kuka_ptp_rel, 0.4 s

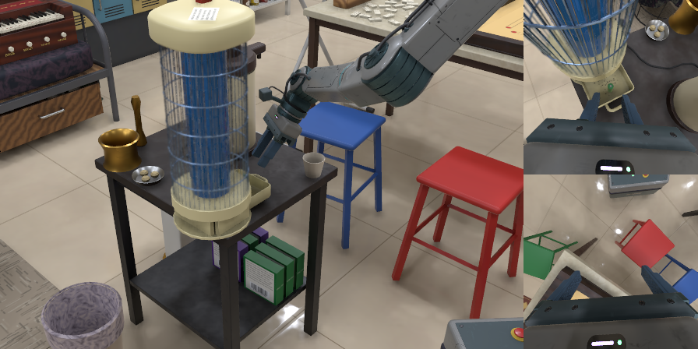R joints 25 0 90 0 -115 0, 600 -239 319, 0 0 -100, 0 100 0, 110. L joints -3 39 63 6 -69 -80, 353 724 105, -14 54 -83, 97 24 0, 39. Torso joints 874. Camera -884 776 832, 85 -4 -53, -4 -100 0

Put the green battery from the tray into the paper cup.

R: PTP_REL {A1 0.03, A2 -0.02, A3 -0.06, A4 -0.03, A5 0.02, A6 0.00}
L: PTP_REL {A1 1.56, A2 -0.53, A3 -4.41, A4 -0.46, A5 3.07, A6 -1.08}
L: GRIP(30.0)
